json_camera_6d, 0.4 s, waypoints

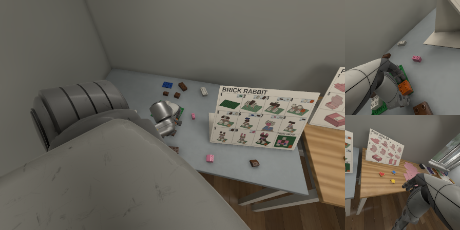R 658 298 293, 0 57 82, 83 -46 32, 104, tips 9 -10 133, 25 112 135, 7 113 135, -11 113 131. L 10 27 884, 0 57 82, -41 75 -52, 44, tips 14 -21 134, 25 -82 135, 7 -81 135, -11 -44 70. Base. Head 55 55. Camera 767, 0 -57 -82
{"right": {"position": [0.658, 0.298, 0.293], "rotation": [-0.558, -0.680, 0.476, 0.830, -0.458, 0.319], "gripper": 0.104, "thumb": [0.009, -0.010, 0.133], "index": [0.025, 0.112, 0.135], "middle": [0.007, 0.113, 0.135], "ring": [-0.011, 0.113, 0.131]}, "left": {"position": [0.010, 0.027, 0.884], "rotation": [0.912, 0.337, -0.236, -0.411, 0.747, -0.522], "gripper": 0.044, "thumb": [0.014, -0.021, 0.134], "index": [0.025, -0.082, 0.135], "middle": [0.007, -0.081, 0.135], "ring": [-0.011, -0.044, 0.070]}, "base": [0.000, 0.000, 0.000], "head": [0.959, 0.961]}

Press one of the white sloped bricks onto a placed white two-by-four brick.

{"right": {"position": [0.658, 0.298, 0.293], "rotation": [-0.558, -0.682, 0.472, 0.830, -0.458, 0.319], "gripper": 0.104, "thumb": [0.009, -0.010, 0.133], "index": [0.025, 0.112, 0.135], "middle": [0.007, 0.113, 0.135], "ring": [-0.011, 0.113, 0.131]}, "left": {"position": [0.009, 0.022, 0.877], "rotation": [0.910, 0.341, -0.235, -0.414, 0.745, -0.523], "gripper": 0.043, "thumb": [0.014, -0.021, 0.134], "index": [0.026, -0.080, 0.135], "middle": [0.007, -0.079, 0.135], "ring": [-0.011, -0.043, 0.071]}, "base": [0.000, 0.000, 0.000], "head": [0.958, 0.961]}
